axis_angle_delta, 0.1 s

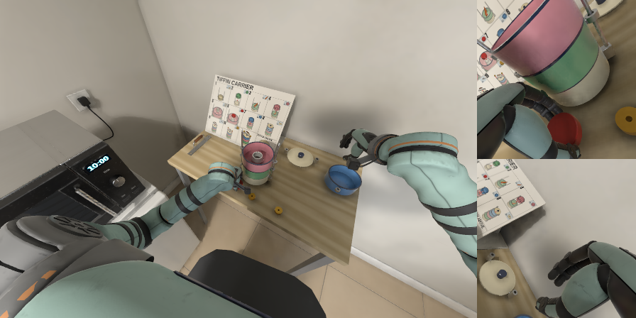R 495 -153 252, 30 6 -95, 93 21 31, 25, tips 13 20 104, 17 58 105, 4 58 106. L 408 155 42, 1 -7 -100, -99 -12 0, 41, tips 12 -13 104, 18 -66 105, 3 -67 105. Base. Head 20 47. Camera 84 27 593, 61 23 -75, 34 -94 -1

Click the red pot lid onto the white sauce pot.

right position: 0.0 0.0 0.0; gripper: 2.6; thumb: 0.0 0.1 -0.1; index: 0.0 0.1 0.0
left position: -2.3 -1.6 3.4; rotation: 0.00 0.02 -1.00 2.5; gripper: 2.6; thumb: 0.1 -1.3 -0.2; index: -0.1 0.7 -0.1; middle: 0.1 0.7 -0.2
base: 0.0 0.0 0.0
head: -0.1 0.0
